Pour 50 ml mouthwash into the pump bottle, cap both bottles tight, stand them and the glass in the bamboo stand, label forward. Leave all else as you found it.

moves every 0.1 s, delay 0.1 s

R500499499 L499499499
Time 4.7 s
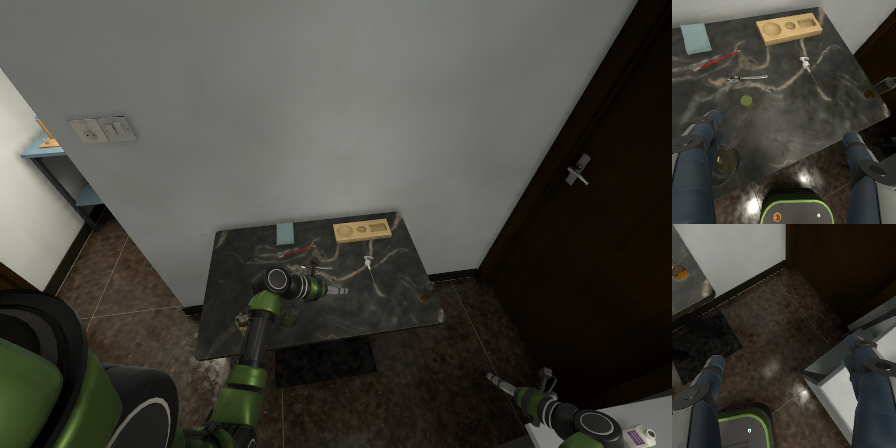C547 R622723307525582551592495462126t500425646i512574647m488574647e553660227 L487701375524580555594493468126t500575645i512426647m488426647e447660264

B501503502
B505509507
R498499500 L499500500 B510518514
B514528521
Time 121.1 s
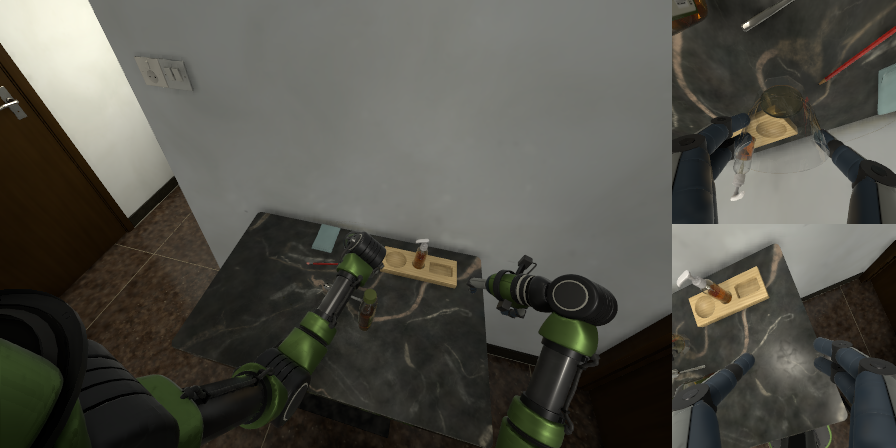C547 R590660340513593535584509446065t500459645i512540646m488541647e563657246 L525690395533589531441494581068t500541645i512455647m488457647e468651290

L560504535501518500500
L555506531500517500500
L542507524500514499500
L528506515501509499500
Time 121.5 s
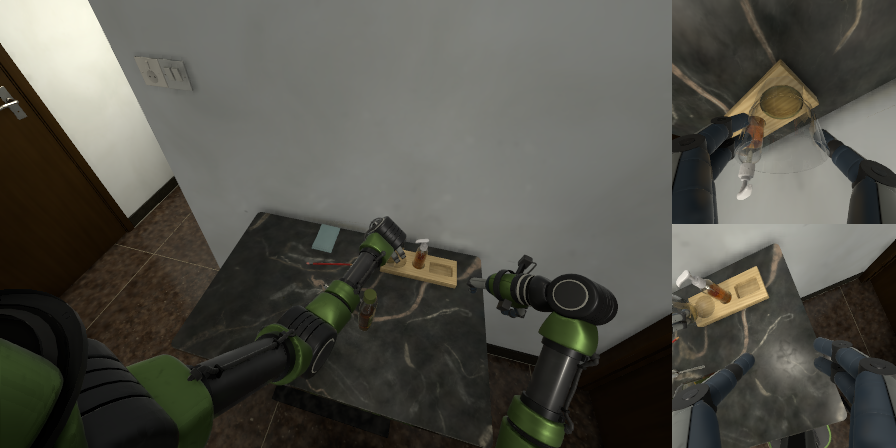C547 R590660340513593535584509446065t500459645i512540646m488541647e563657247 L546692407538590523459493591068t500541645i512455647m488457647e480638306

L514503506501505499500
hold
hold
hold
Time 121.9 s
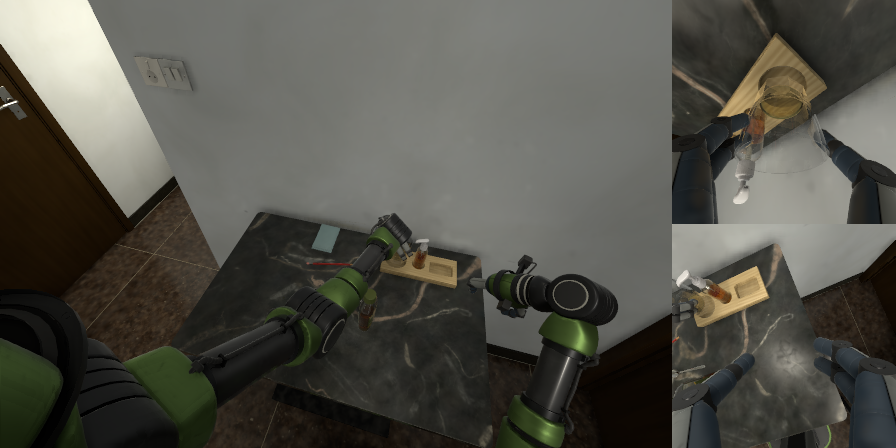C547 R590660340513593535584509447065t500459645i512540646m488541647e563657246 L551694410540589521465493593068t500541645i512455647m488457647e485631312

hold
hold
hold
L498498499
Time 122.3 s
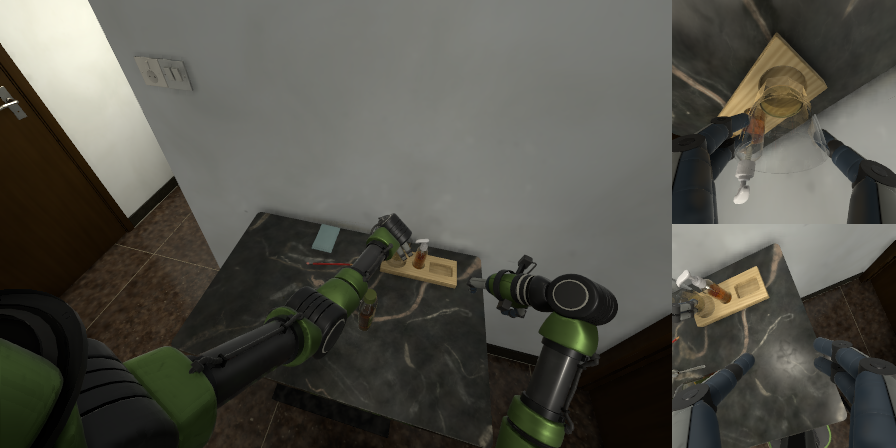C547 R590660340513593535584509447065t500459645i512540646m488541647e563657246 L551694410540589522465493593068t500541645i512455647m488457647e485631312

R498499500
hold
hold
R499499499
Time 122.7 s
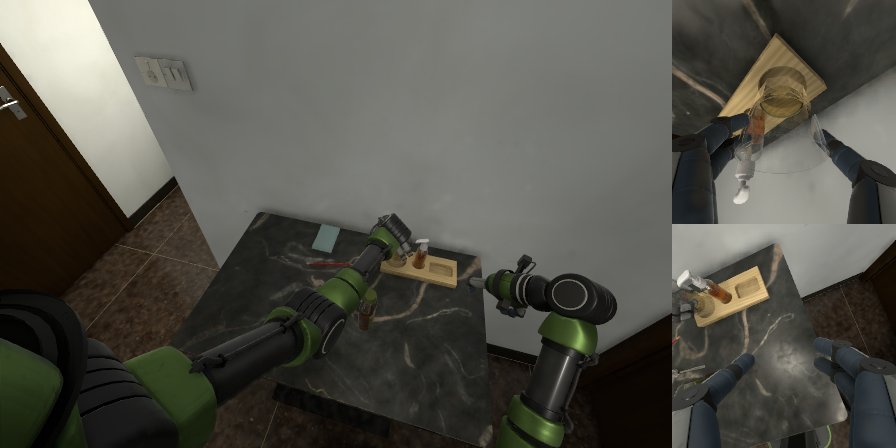C547 R590660340513593535584509447065t500459645i512540646m488541647e563657247 L551694410540589522465493593068t500541645i512455647m488457647e485631312

hold
hold
L499500499
L499503499
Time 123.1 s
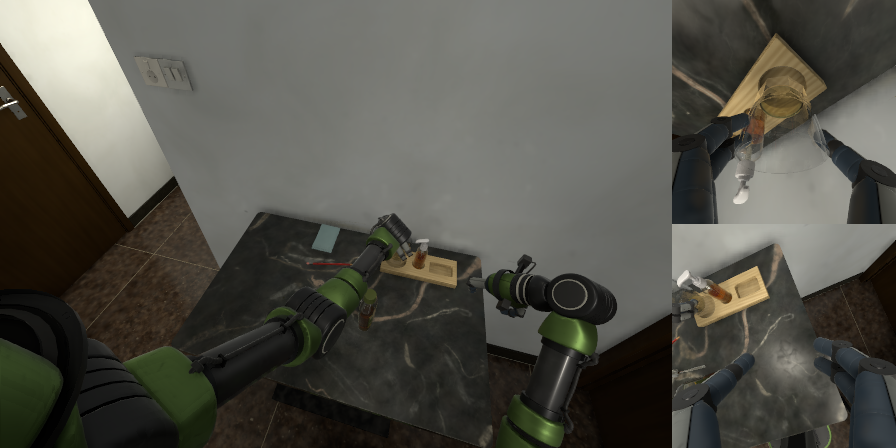C547 R590660340513593535584509447065t500459645i512540646m488541647e563657247 L551694410540589522465493593068t500541645i512455647m488457647e485631312

L499508499499500501500
L499513499
L499515499
L498516499
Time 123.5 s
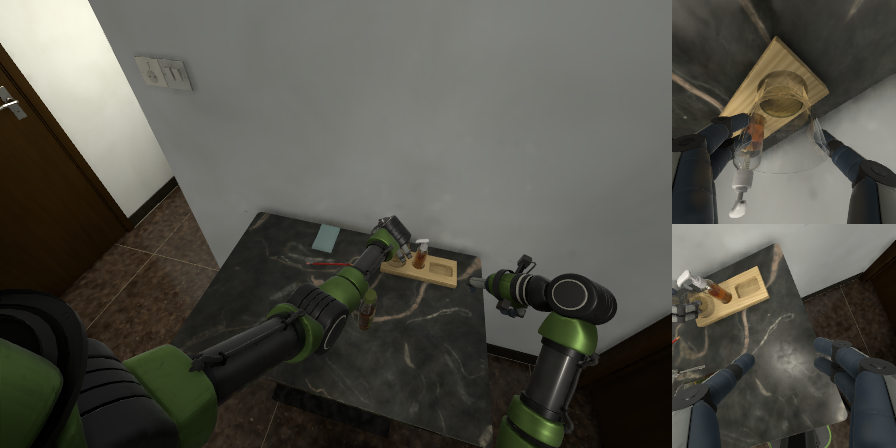C547 R590660340513593535584509447065t500459645i512540646m488541647e563657247 L551698410539590521465494593068t500541645i512455647m488457647e486630313

L498511499
L499506499
L499502498
hold
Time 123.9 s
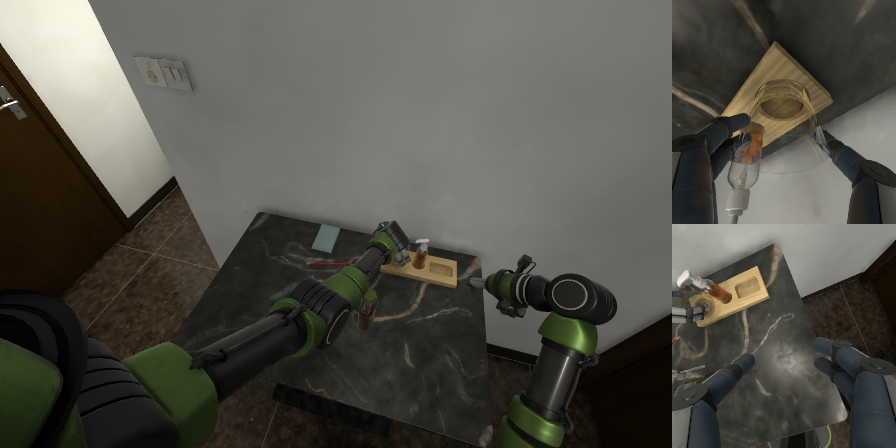C547 R590660340513593535584509447065t500459645i512540646m488541647e563657247 L551702410539590521465494593068t500541645i512455647m488457647e487627314

hold
hold
R499499499500501500500t500501500m500499500 L498499499500501500500t500479497i500519498m500518498
Lt500491499i500508499m500508499
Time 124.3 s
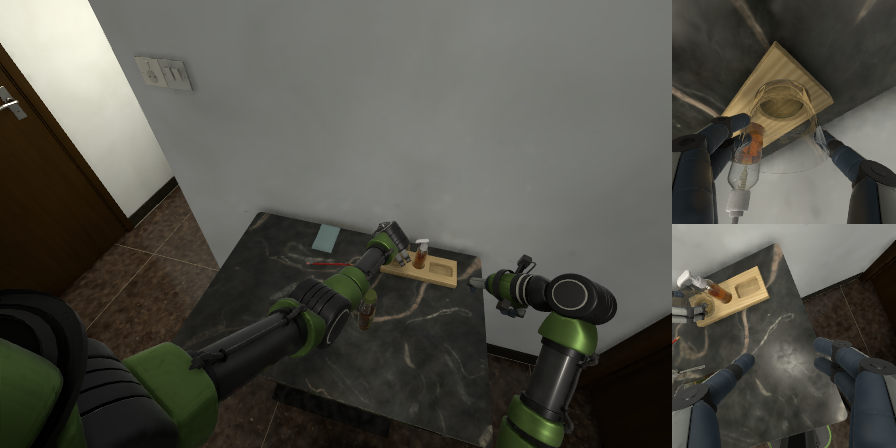C547 R590660340513593535584509447065t500459645i512540646m488541647e563657247 L551702410539590521465494593068t500541645i512455647m488457647e487627314

Lt500501500i500499500m500499500
Lt500502500i500498500m500498500
Lt500503500i500497500m500497500
Lt500503500i500497500m500497500
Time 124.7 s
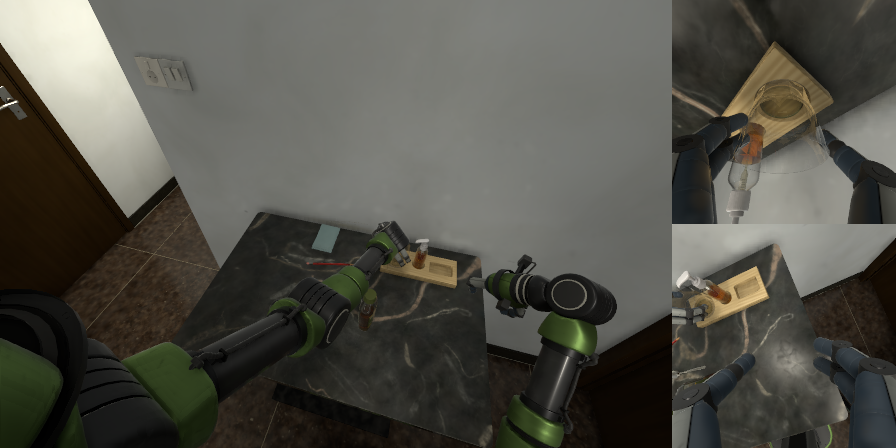C547 R590660340513593535584509446064t500459645i512540646m488540647e563657247 L551702410539590520466494594073t500544645i512453647m488455647e487627315

L499499498t500512500i500491500m500490500
R498499500 L499498498t500516500i500487500m500487500
R490500501500496500500 L499492498t500513500i500491500
R480501503500492499500 L498484498500499500500
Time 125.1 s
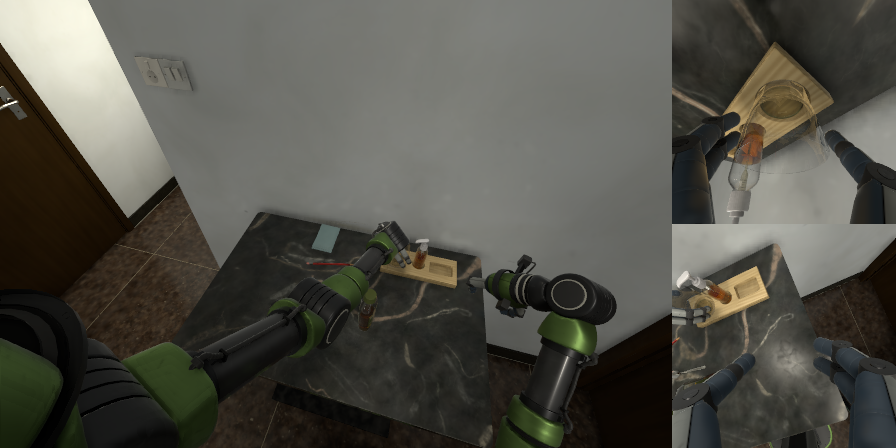C547 R589660340513593535584509446064t500459645i512540646m488540647e563657247 L551702410539590520466494594096t500557645i512443647m488444647e487627315

R462504507499485498500 L493470497500498500500
R446505510499479498500 L485459494500496501500
R434506513499475498500 L467459486500491501500
R430507513499474498500 L450465477500486502500
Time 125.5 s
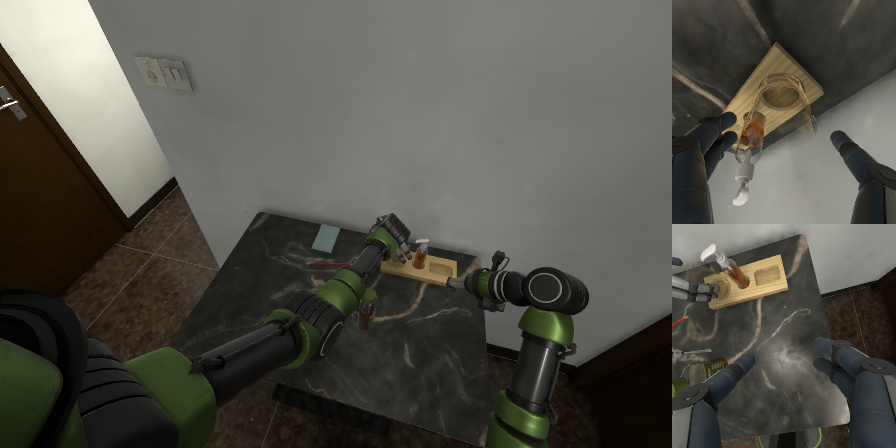C547 R576662343508593536592507463064t500459645i512540646m488540647e561657248 L548692409538590522463493593102t500560645i512441647m488441647e484632311

R429507513499474497500 L437471471499483503500
R429507513499474497500 L433473469499481503500
R429506513499473498500 L433474468498481503500
R429507513499473498500 L434474467498481502500
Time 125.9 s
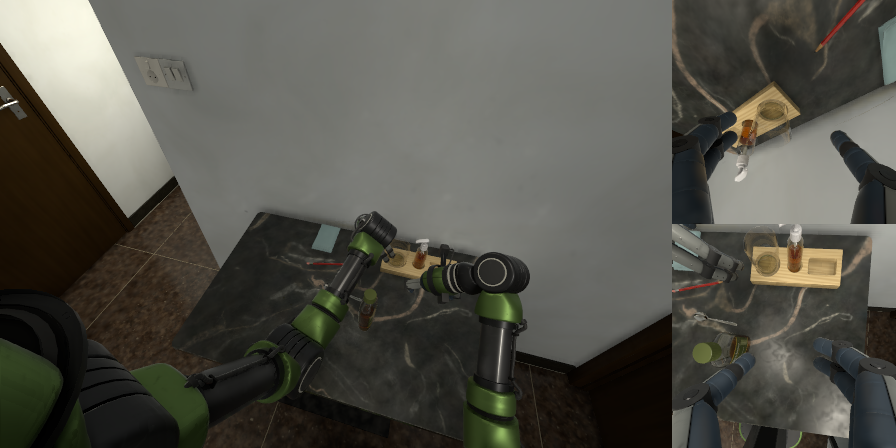C547 R555664348501593536599503489064t500459645i512540646m488540647e557656252 L530682401532591528448492585103t500561645i512441647m488441647e474645299

R430507512499474498500 L434474466498482502500
R433507511499476498500 L434474465499482502500
R445505508500480499500 L435474465499482503500
R460502506500485500500 L435473465499481503500
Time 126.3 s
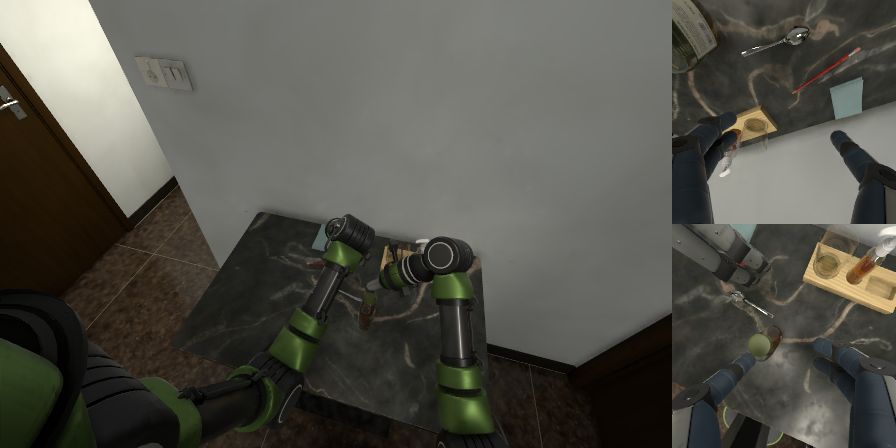C547 R528667353492594533597500523064t500459645i512540646m488540647e552654260 L505672389522592533429492570103t500561645i512441647m488441647e465652289

R479501503 L436473465499481502500
R491500501 L439475466499482502500
R498500499500499500500 L450480472499485502500
L464485480499489502500
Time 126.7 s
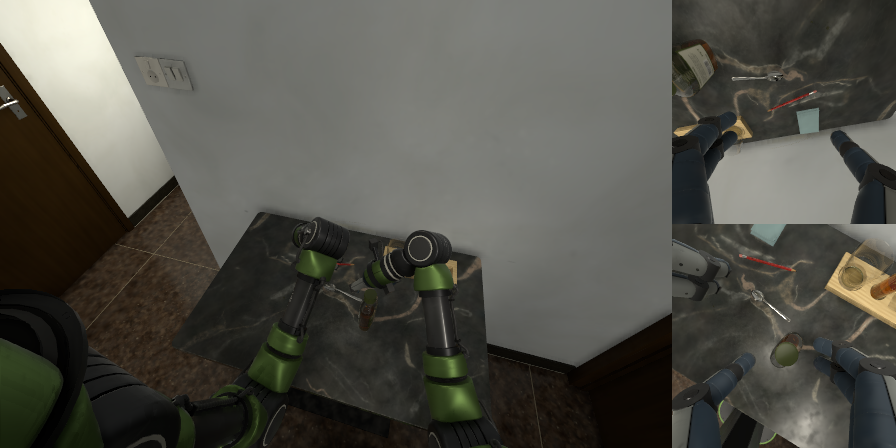C547 R520668355489594532594500533064t500459645i512540646m488540647e549652264 L483663377513592536416491553103t500561645i512441647m488441647e458656281

L479491489
L490496495
hold
hold
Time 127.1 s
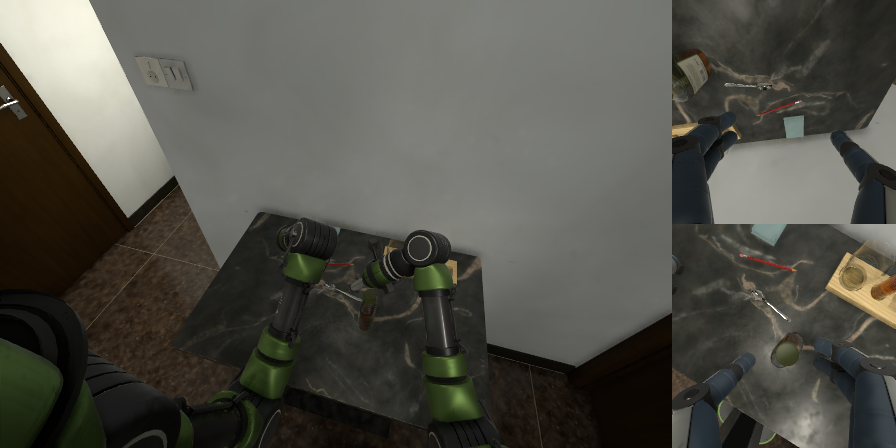C547 R520668355489594532594500533064t500459645i512540646m488540647e549652264 L476661374510593536412491547103t500561645i512441647m488441647e456657279

hold
hold
hold
R501500499 L501499499
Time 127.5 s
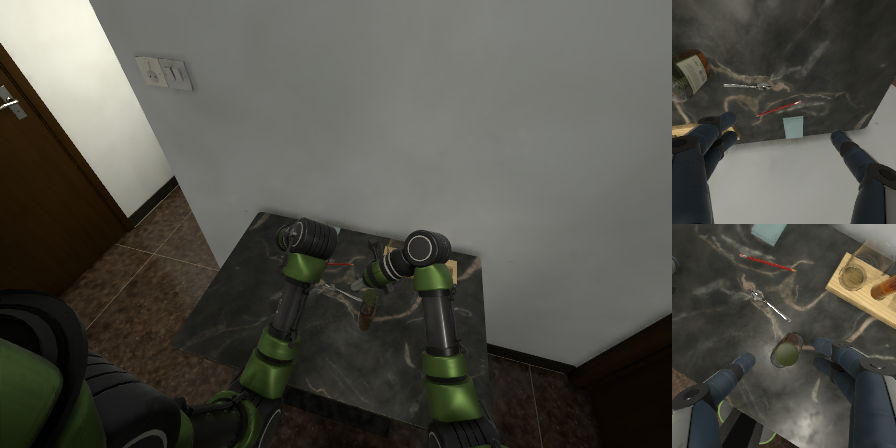C547 R520668355489594532594500533064t500459645i512540646m488540647e549652264 L475661374509593536412490547103t500561645i512441647m488441647e456657279

hold
hold
R501499498
hold
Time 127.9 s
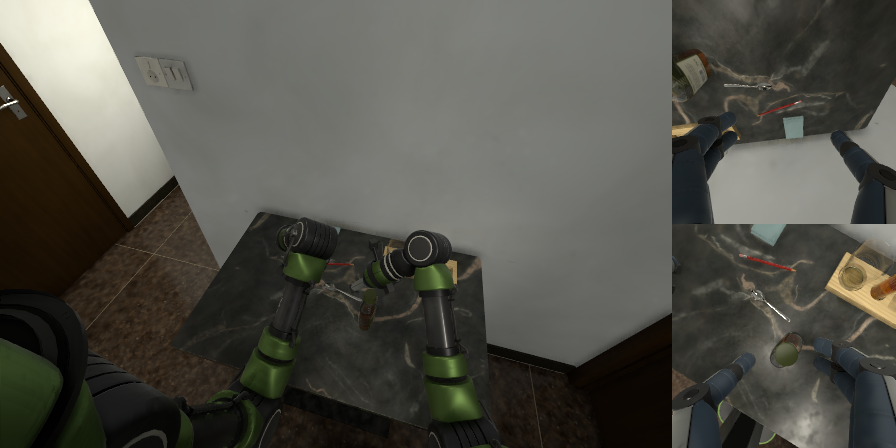C547 R520668355489594532594500533064t500459645i512540646m488540647e549652264 L476661374509593536412490547103t500561645i512441647m488441647e456657279

hold
hold
R500507499t500505500i500495500m500495500
R501515499
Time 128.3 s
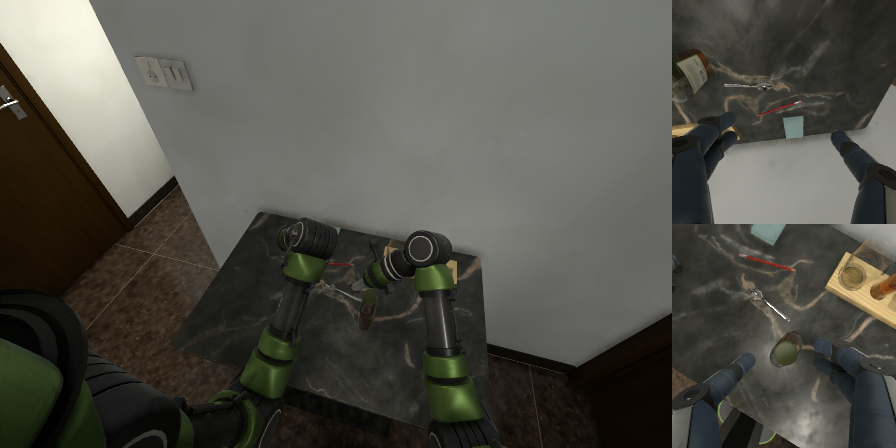C547 R520668354489594532594500533063t500460645i512540646m488540647e549652264 L476661374509593536412490547103t500561645i512441647m488441647e456657279

R501525499t500505500i500495500m500495500
R501529499t500505500i500495500m500495500
R501525499t500505500i500495500m500495500
R501517499t500505500i500495500m500494500
